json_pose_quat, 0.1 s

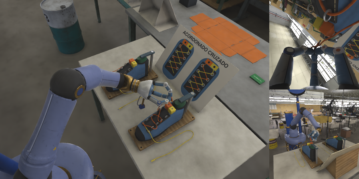R 643 29 219, 63 -77 -3, 77 64 -1, 0, tips 0 -9 133, 9 5 132, -3 3 133. Base. Camera 279 -277 856, 31 53 -79, 86 -50 0
{"arm": {"position": [0.643, 0.029, 0.219], "rotation": [0.626, 0.302, 0.652, -0.302], "gripper": 0.000, "thumb": [0.000, -0.009, 0.133], "index": [0.009, 0.005, 0.132], "middle": [-0.003, 0.003, 0.133]}, "base": [0.000, 0.000, 0.000]}

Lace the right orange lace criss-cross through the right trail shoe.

{"arm": {"thumb": [0.000, -0.006, 0.131], "index": [0.004, 0.003, 0.130], "middle": [0.000, -0.001, 0.130]}}
